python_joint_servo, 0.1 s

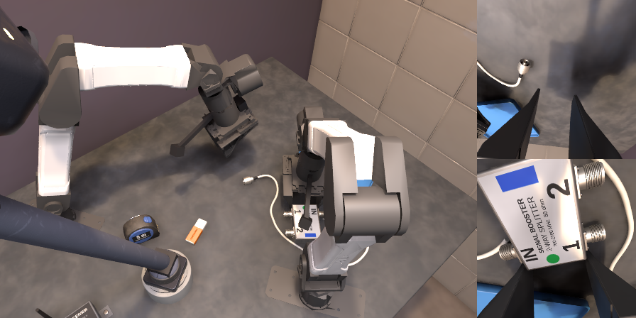R joints 17 -9 137 43 91 3, 255 -239 13, 15 3 -99, -25 97 -1, 59. L joints 53 22 82 58 93 12, 299 -24 98, 21 -21 -96, 66 75 -2, 38. Camera -240 -221 783, 60 17 -78, 28 -96 0
right.servo_j([0.303, -0.150, 2.390, 0.747, 1.584, 0.053])
right.gripper.move(0.059)
left.servo_j([0.931, 0.390, 1.439, 1.016, 1.615, 0.201])
left.gripper.move(0.038)

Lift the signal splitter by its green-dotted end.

right.servo_j([0.300, -0.153, 2.378, 0.759, 1.586, 0.053])
right.gripper.move(0.049)
